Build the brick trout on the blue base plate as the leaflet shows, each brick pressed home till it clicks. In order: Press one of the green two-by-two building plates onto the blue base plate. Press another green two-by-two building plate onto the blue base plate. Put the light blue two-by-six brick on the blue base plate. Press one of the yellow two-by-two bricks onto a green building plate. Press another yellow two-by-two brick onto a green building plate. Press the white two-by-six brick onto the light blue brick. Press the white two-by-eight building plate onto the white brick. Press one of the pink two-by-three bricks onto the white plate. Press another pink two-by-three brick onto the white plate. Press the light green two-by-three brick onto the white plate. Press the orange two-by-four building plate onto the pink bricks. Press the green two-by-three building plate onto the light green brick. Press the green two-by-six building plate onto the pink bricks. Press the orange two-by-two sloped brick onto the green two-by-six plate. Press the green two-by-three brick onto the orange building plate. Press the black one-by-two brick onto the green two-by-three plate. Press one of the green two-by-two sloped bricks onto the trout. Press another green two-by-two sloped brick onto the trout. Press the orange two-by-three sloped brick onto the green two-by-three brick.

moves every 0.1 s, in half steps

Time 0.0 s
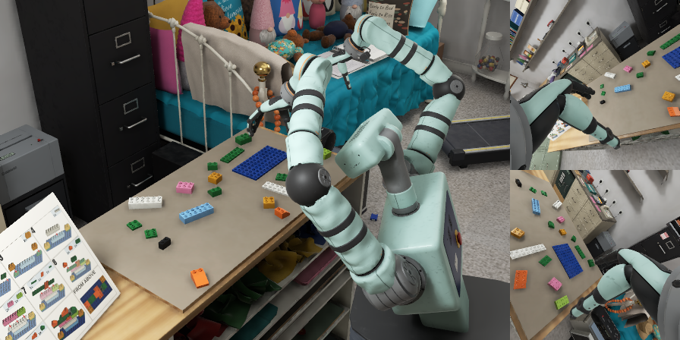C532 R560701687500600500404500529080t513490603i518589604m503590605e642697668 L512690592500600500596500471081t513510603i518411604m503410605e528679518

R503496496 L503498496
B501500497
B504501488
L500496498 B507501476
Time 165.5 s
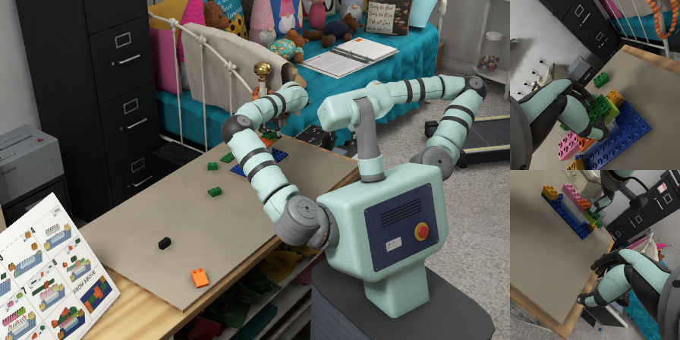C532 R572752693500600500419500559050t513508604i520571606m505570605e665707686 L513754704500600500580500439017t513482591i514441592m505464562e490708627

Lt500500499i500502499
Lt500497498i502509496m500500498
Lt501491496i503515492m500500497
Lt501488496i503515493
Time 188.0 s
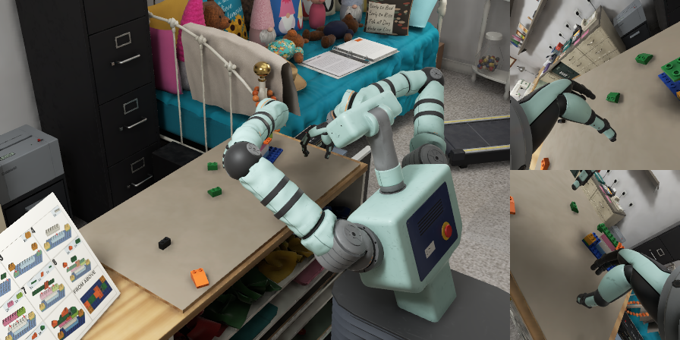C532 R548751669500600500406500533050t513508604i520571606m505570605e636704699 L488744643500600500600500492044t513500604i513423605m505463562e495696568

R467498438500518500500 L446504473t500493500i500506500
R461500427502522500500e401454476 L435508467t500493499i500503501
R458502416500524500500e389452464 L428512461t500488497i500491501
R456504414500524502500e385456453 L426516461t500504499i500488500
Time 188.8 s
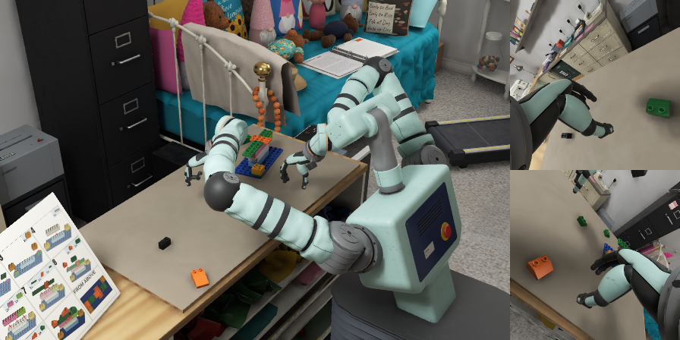C532 R529756635500600501424500565050t513508604i520571606m505570605e592687678 L461751630501600500600499492033t513492604i513428605m505463562e484707553

R460518423498522502500 L484504491t501480497i501515499m500500498
R468518435500518502500 L495502495t500499500i500503500m500500501
R475514450500514502500 Lt500505500m500500501
R484510466498510502500 L504496501
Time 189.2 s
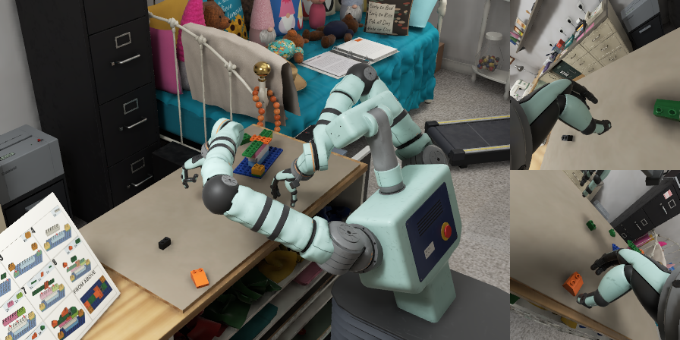C532 R522760622500600501432500574050t513508604i520571606m505570605e578685660 L459752629500600500600500492025t513485604i513433605m505463562e483708552

R492506480498506502500
R498500491
R502496498500500500500
hold
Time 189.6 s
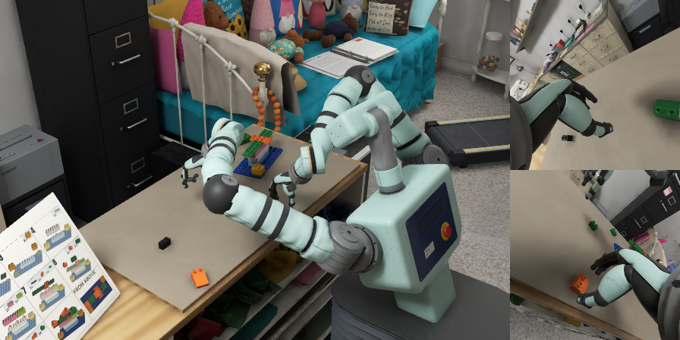C532 R521761619500600500434500576050t513508604i520571606m505570605e575685657 L459752629500600500600500492031t513491604i513431605m505463563e483708552

hold
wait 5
R504496501 L505496503
hold
hold
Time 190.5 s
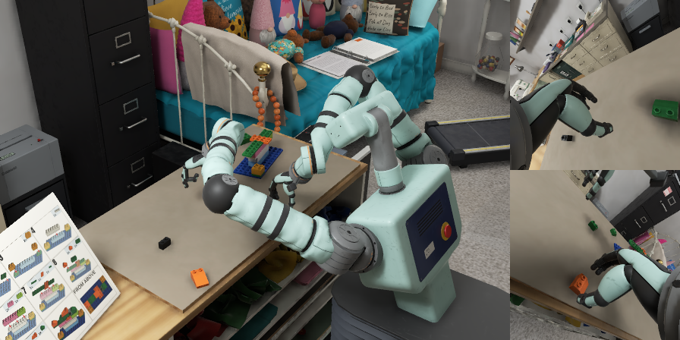C532 R521760620500600500434500575050t513508604i520571606m505570605e576685657 L460752630500600500600500492031t513491604i513431605m505463563e483708552

hold
R500512502t500506500i500496500m500496500
R497526504t500511500i500491500m500490500
R500528502t500513500i500489500m500488500 L502496500
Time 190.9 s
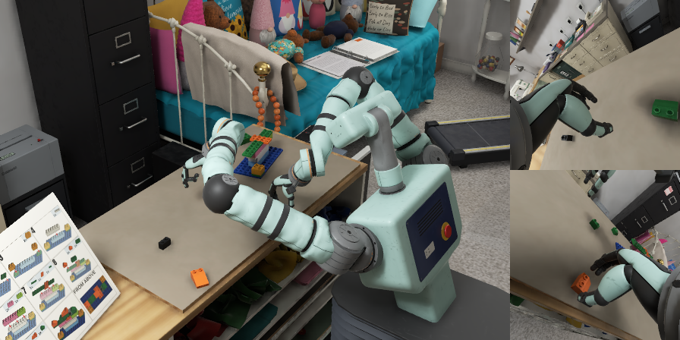C532 R520764620500600500434500575042t513512604i520567606m505567605e574686657 L460752630500600500600500492031t513491604i513431605m505463563e483708552

R502522500t500511500i500488500m500488500
R502514500t500502500i500498500m500499500
R502508500t500506499i500498499m500499499
R502506498500502500500t501512497i500496498m500496498
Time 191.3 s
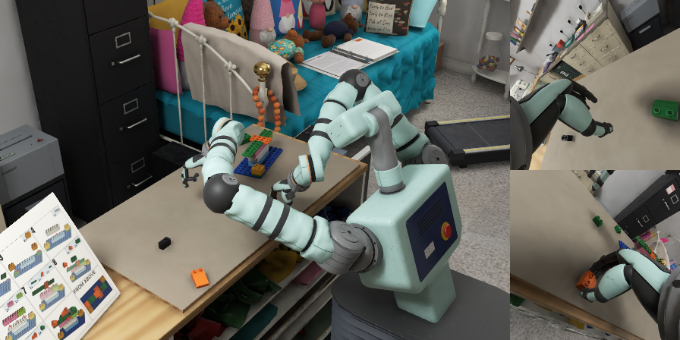C532 R520768620500600500434500575029t513519605i520560606m505560605e572688657 L460752630500600500600500492031t513491604i513431605m505463563e483707552

Rt501513497m500494498
Rt501513497i499493499m500493498
hold
R502498500
Rt502513497
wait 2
R502482500 L494494487
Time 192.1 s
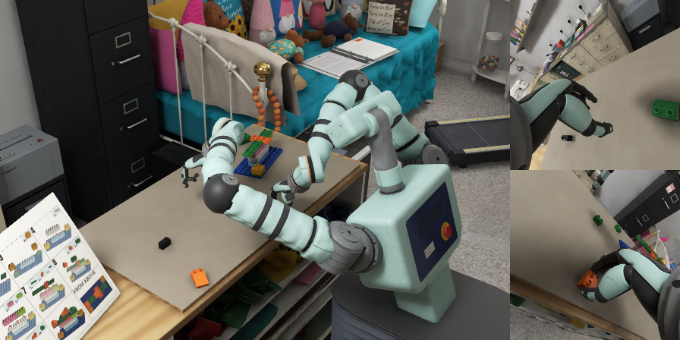C532 R520768620500600500435500576027t512520604i519559605m505559605e572688656 L460752630500600500600500492031t513491604i513431605m505463563e483708552

R501466506500498500500 L483492472
R491456525500494500500 L471494460
R480454547500490500500 L467496453
R472454568500484500500 L471498460
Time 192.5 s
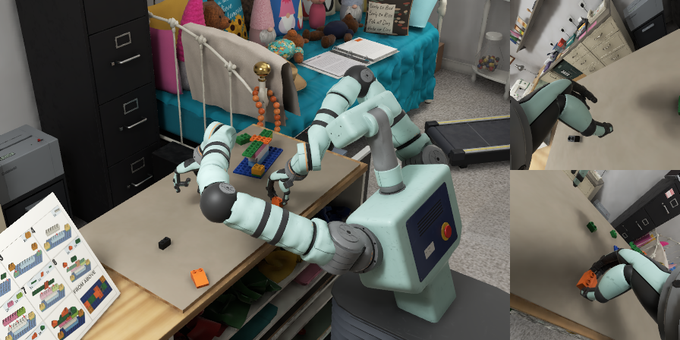C532 R518761624500600500433500574027t513520604i519560605m505559605e577687663 L454751623500600501600500492031t513491604i513431605m505463563e482709544

R465454583500480502500e528536587 L483500474
R464454591500480502500 L492500488
R464456591502480500500
R464458591502480500500
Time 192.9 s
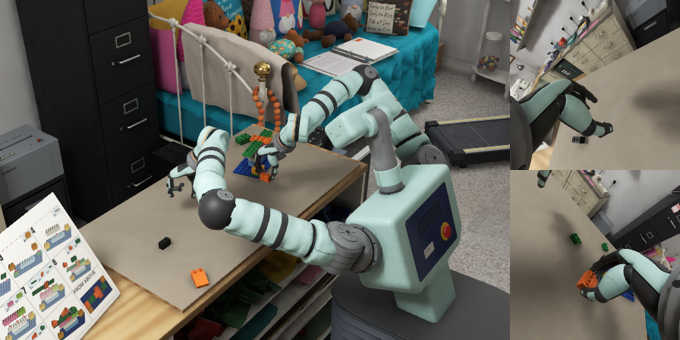C532 R509750645501600500421501562027t513520604i519560605m505559605e583694679 L450752618500600500600500492031t513491604i513431605m505463563e481710540

R462462590500480502500
R461470592500478502500
R461476592502478500500
R466488581502482500500
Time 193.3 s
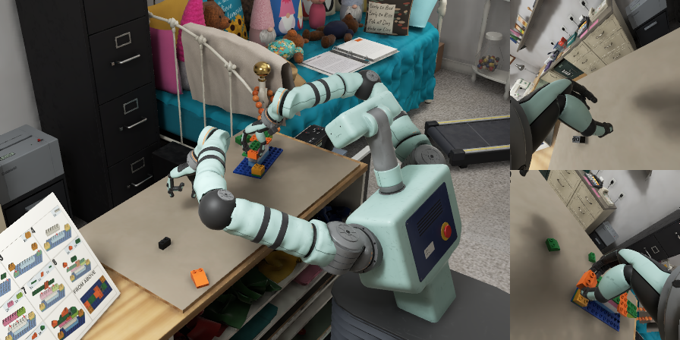C532 R501744663501600500413501550027t513520604i519560605m505559605e587703689 L450752618500600500600500492031t513491604i513431605m505463563e481710540

R473498564502486502500
R484508542502490502500
R494514519500494502500
R499508506
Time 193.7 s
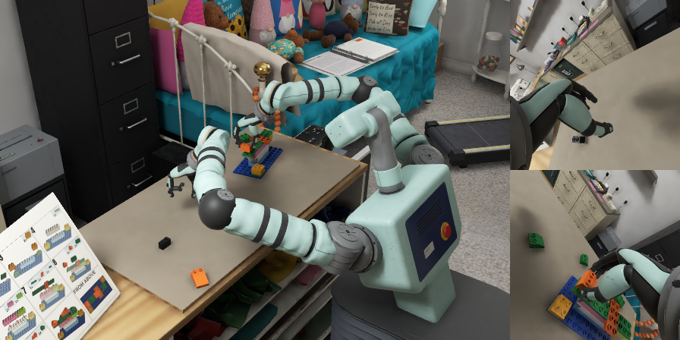C532 R495746675500600500409500541027t513520604i519560605m505559605e587709693 L450752618500600500600500492031t513491604i513431605m505463563e481710540

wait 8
R502496498
hold
hold
hold
hold
hold
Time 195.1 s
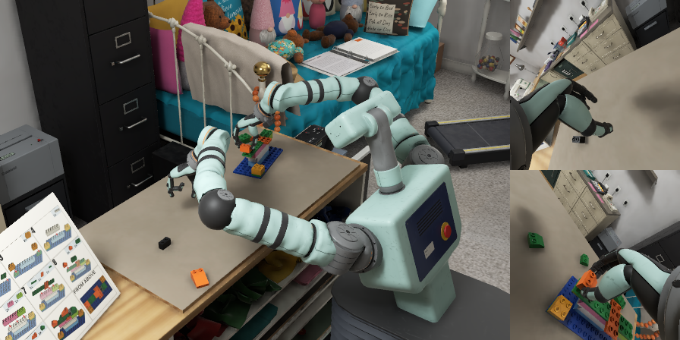C532 R495746675500600500409500540027t513520604i519560605m505559605e587709693 L450752618500600500600500492031t513491604i513431605m505463563e481710540

R508498500500498502500
R512498500498496502500
R510500500
R506504499
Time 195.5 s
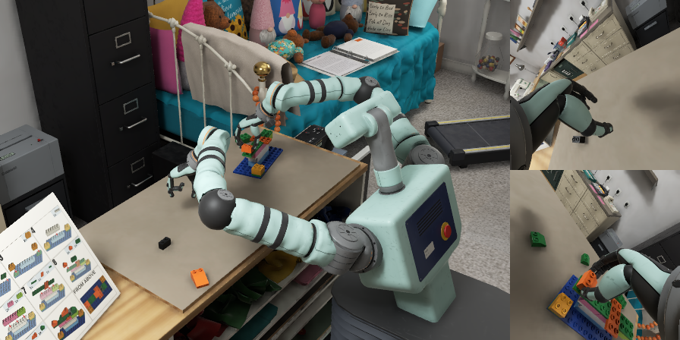C532 R496746676499600499408500539027t513520604i519560605m505559605e588710694 L451752618500600500600500492031t513491604i513431605m505463563e481710540

R504504501 L502496498
R502504500
R500502502
R500502502t500513497i500494499m500494499
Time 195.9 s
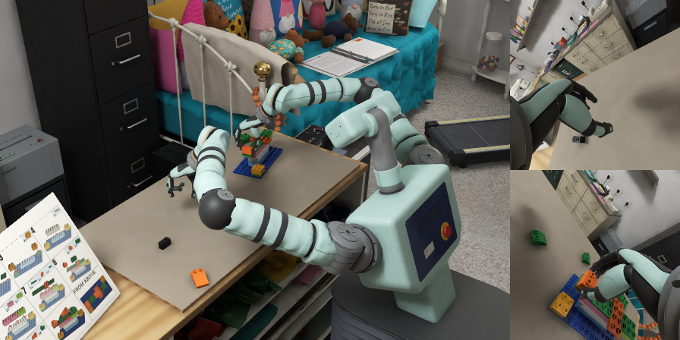C532 R496748676499600499408500539027t513520604i519559605m505559605e588710694 L451752618500600500600500492031t513491604i513431605m505463563e481710540

R502500500
R504500499
hold
hold
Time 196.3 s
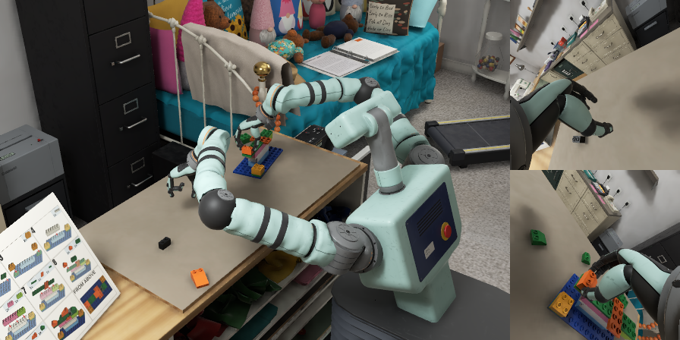C532 R496748676499600499408500539026t513520604i520560605m505559605e588710695 L451752618500600500600500492031t513491604i513431605m505463563e481710540

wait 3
Rt501521493i499489497m499490496
Rt503532487i498484495m499484494
R502504498i498483495
R502508498t503533486i498483495m499483494
R502512500
R502516500
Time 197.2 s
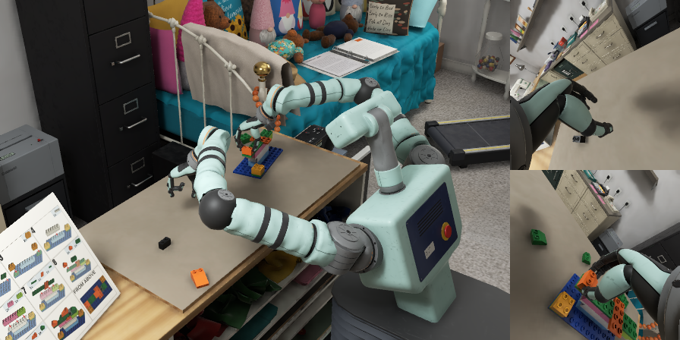C532 R496749676499600499408499539025t513521604i520559605m504559605e588711695 L451752618500600500600500492031t513491604i513431605m505463563e481710540

R502514500
hold
R502512500
hold
hold
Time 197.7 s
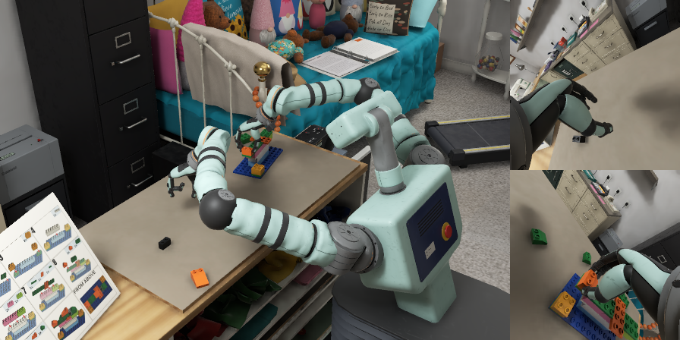C532 R496749676499600499408499539025t513521604i520559605m504559605e588711695 L451752618500600500600500492031t513491604i513431605m505463563e481710541

R502504500t501517495i499491498m500491497
R502498500t499500500i500499500m500499500
R502498500t500499500i500501500m500501500
R504498499t500499500i500502500m500502500
